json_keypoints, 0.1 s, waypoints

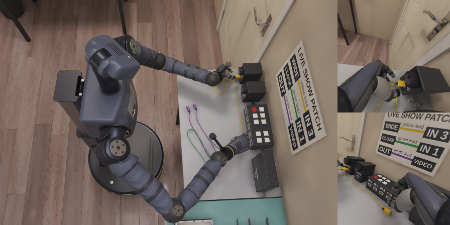R 637 -53 929, 27 52 -81, 83 31 47, 11, tips 15 28 124, 15 65 125, 7 44 74, -10 40 66, -21 39 60. L 634 330 870, 80 4 -60, 26 -93 27, 20, tips 16 -23 124, 15 -71 125, 6 -43 75, -10 -41 66, -21 -39 59. Base. Camera 254 -507 2322, 2 38 -93, 100 2 3
{"right": {"points": [604.3, -115.0, 1026.1, 623.9, -57.8, 921.3, 649.8, -48.1, 936.1], "thumb": [15.0, 27.8, 124.5], "index": [15.0, 64.8, 125.3], "middle": [6.5, 43.5, 74.3], "ring": [-10.0, 40.2, 66.3], "little": [-21.4, 39.3, 59.7]}, "left": {"points": [538.1, 324.5, 942.6, 638.7, 311.3, 875.4, 628.4, 348.2, 864.6], "thumb": [15.9, -22.6, 124.3], "index": [14.8, -71.3, 125.5], "middle": [6.0, -43.4, 75.3], "ring": [-10.0, -41.0, 65.6], "little": [-21.5, -39.3, 59.4]}, "base": [0.0, 0.0, 0.000]}

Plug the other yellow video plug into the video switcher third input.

{"right": {"points": [640.0, -132.2, 990.5, 647.7, -84.9, 879.3, 677.5, -79.7, 888.1], "thumb": [15.1, 27.6, 124.5], "index": [14.7, 65.3, 125.3], "middle": [6.5, 43.4, 74.3], "ring": [-10.0, 40.2, 66.4], "little": [-21.4, 39.3, 58.9]}, "left": {"points": [505.6, 341.7, 974.1, 593.0, 290.6, 906.8, 595.1, 326.9, 893.2], "thumb": [15.3, -23.1, 124.3], "index": [14.7, -70.7, 125.5], "middle": [6.0, -43.4, 74.3], "ring": [-10.0, -40.0, 66.2], "little": [-20.7, -39.5, 59.4]}, "base": [0.1, 0.0, -0.001]}
